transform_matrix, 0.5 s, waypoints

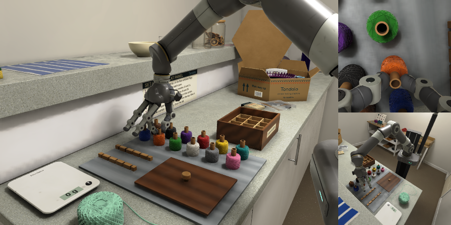R 644 -284 75, 4 7 -100, 50 86 8, 13, tips 0 -19 176, 30 124 157, 0 17 178, -30 124 157. Base. Camera 284 567 442, 33 -89 -31, -94 -35 -1
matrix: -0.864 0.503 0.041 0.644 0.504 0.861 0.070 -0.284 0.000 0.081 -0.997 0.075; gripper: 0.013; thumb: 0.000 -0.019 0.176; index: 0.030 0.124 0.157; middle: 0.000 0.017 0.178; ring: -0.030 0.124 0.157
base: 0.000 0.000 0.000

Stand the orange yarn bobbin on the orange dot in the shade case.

matrix: -0.864 0.503 0.041 0.643 0.504 0.861 0.071 -0.284 0.001 0.082 -0.997 0.120; gripper: 0.000; thumb: 0.000 -0.014 0.174; index: 0.030 0.110 0.168; middle: 0.000 0.010 0.176; ring: -0.030 0.114 0.166
